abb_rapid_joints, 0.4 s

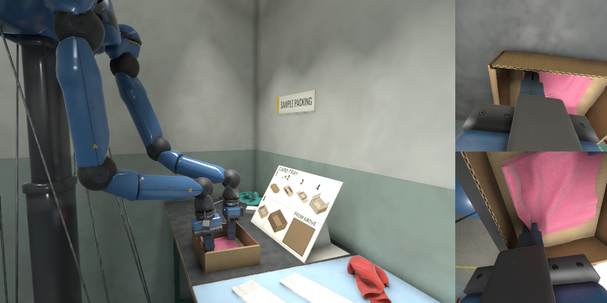R joints -25 -2 83 -1 -75 -75, 405 -67 31, 11 3 -99, 98 18 11, 4. L joints -21 17 59 0 -76 29, 492 54 32, 0 -1 -100, 13 -99 1, 2. Torso joints 837. Base. Camera 368 -959 462, 11 99 -10, 99 -11 -1
T_ROB_R: MoveAbsJ [-25.3,-1.9,83.4,-1.3,-75.3,-74.6], vmax, fine, tool0;
T_ROB_R: g_MoveTo 3.8;
T_ROB_L: MoveAbsJ [-21.2,17.1,59.5,0.5,-76.4,28.5], vmax, fine, tool0;
T_ROB_L: g_MoveTo 2.4;
Set_torso [836.5];
Set_base [0.0,0.0,0.0];

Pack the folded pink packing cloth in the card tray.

T_ROB_R: MoveAbsJ [-25.3,-1.9,83.3,-1.3,-75.4,-74.6], vmax, fine, tool0;
T_ROB_R: g_MoveTo 4.0;
T_ROB_L: MoveAbsJ [-21.1,17.4,58.0,0.4,-75.3,28.7], vmax, fine, tool0;
T_ROB_L: g_MoveTo 3.1;
Set_base [0.0,0.1,0.0];
